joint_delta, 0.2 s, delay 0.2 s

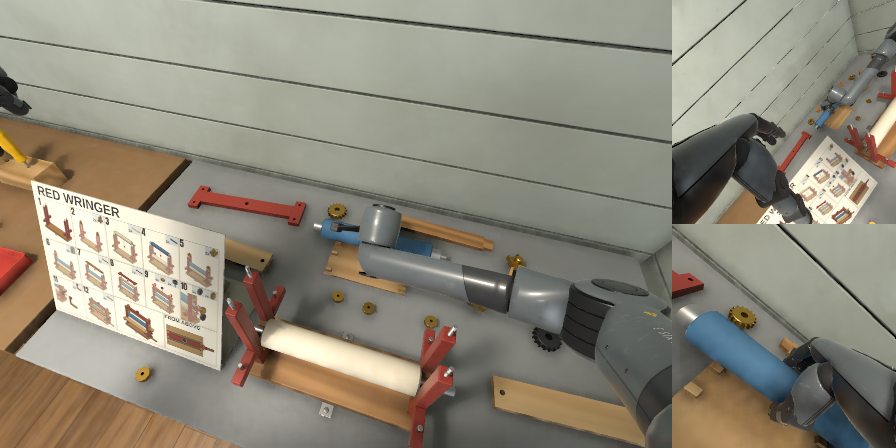R joints 43 34 -72 85 15 -68 91, 613 -100 26, -1 -1 -100, 96 -30 0, 39, tips 17 20 123, 26 75 125, 6 76 124, -15 78 121. L joints 3 77 53 128 113 -104 8, 371 349 524, 1 -1 -100, -82 57 -1, 96, tips 17 13 122, 29 -106 123, 6 -107 125, -18 -107 121. Torso joints 697. Base. Head 0 50. Camera 127 0 687, 64 0 -77, 0 -100 0

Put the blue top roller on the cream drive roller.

R505515517538512470490485t503534489i498477494m500485496r500494499 L499497505502501497501500 B500500500
